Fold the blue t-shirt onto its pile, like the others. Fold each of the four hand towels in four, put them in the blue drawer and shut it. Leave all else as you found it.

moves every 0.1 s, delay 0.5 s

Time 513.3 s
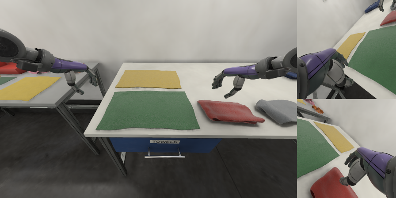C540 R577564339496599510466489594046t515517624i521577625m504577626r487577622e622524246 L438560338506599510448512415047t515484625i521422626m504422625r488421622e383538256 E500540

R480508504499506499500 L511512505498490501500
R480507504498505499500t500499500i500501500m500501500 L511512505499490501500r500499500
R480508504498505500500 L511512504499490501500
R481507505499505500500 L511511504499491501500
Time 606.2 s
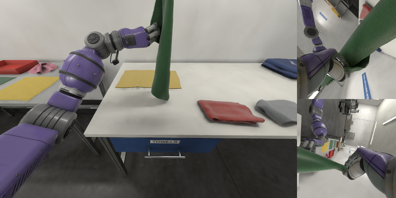C541 R517465368454542578412487455000t518543622i521559625m504557625r488553622e553484283 L506514372561478576422503563002t515460622i520444624m504442624r487444622e433559292 E500540

Li499510497
Lm500505498r500501500
Lt501485494r500501500
Li500511496m501505498r500502500
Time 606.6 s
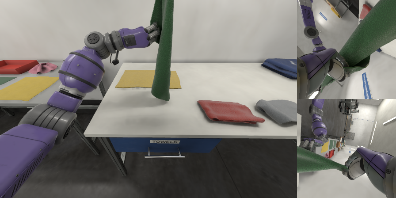C541 R517465368454542578412487455000t518543622i521559625m504557625r488553622e553484283 L506514372561478576422503563001t516460622i521444625m504443625r487446622e433559292 E500540

hold
hold
Lt501484494
hold
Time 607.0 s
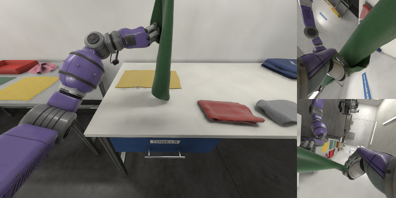C541 R517465368454542578412487455000t518543622i521559625m504557625r488553622e553484283 L506514372561478576422503563001t516460623i521444625m503444625r487447622e433559292 E500540

hold
Lm500505498
hold
Lr500501500
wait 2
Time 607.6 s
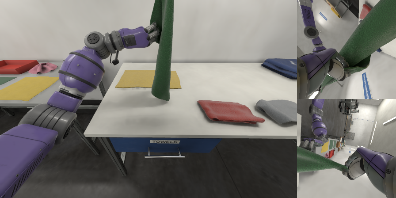C541 R517465368454542578412487455000t518543622i521559625m504557625r488553622e553484283 L506514372561478576422503563001t516460623i522444625m504444625r487448622e433559292 E500540

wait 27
R503499501498501502500e527517509 L498497500496499498500
R506500501496503504500e540526513 L495494500493498496500
R509503501495504505500 L495493500492497495500
R508500500495505506500 L493492500491497494500
R507500499495506506500 L491490499490497494500
R509501500494506506500 L492491500490497494500
R509501500494505506500 L493491501490497494500e488495498
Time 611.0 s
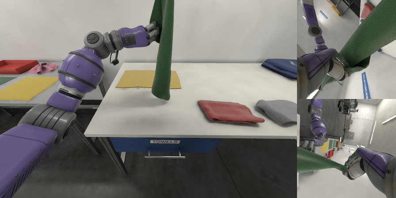C540 R519465368455543578411484457000t518543622i521559625m504557625r488553622e561490286 L505513372559480578422509561001t516460623i522444625m504444625r487449622e432559292 E500540

R508501500495505506500 L493491500491497494500
R507501500495505506500 L493490500491497494500
R508501500494505506500 L494490500490497494500
R508501500494506506500 L493490500490497494500
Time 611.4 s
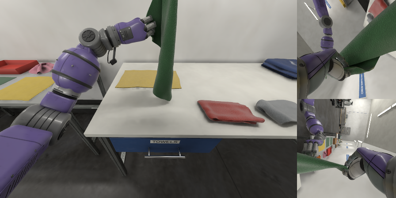C540 R522466368458545578410473467000t518543622i521559625m504557625r488553622e570496287 L502510372554487583420524555001t516460623i522444625m504444625r487449622e428558291 E500540

R508501500495506506500 L493490500490497494500r501505498
R507502500494505506500 L493490501490496494500i498511496
R508502500494505506500 L493490501490496494500
R508501500495506506500i500488496 L493489501490497494500m500505498
